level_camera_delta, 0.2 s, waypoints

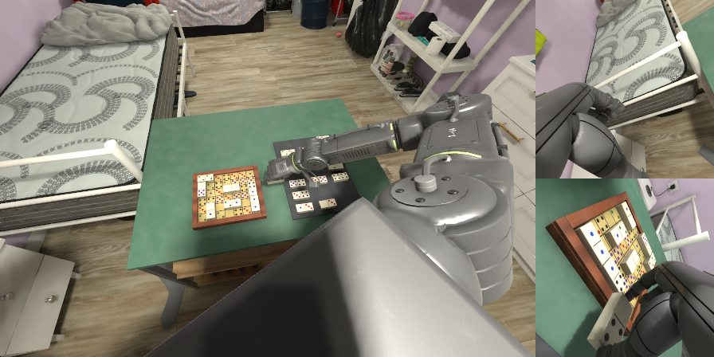R 28 617 405, -7 93 37, -98 0 -20, 37, tips 13 5 104, 13 72 105, 6 37 53, -8 34 48, -18 34 43. L -516 281 36, 0 100 0, 57 0 -82, 81, tips 13 10 103, 18 -89 104, 3 -90 105, -11 -90 102, -24 -88 86. Base. Head -35 57. Camera 1416, 0 84 55, 100 0 0

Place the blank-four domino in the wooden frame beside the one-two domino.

R448498461500501500485t501514500i501486500m500500500r500500500l500500500 L500500500500500500500 B500500500
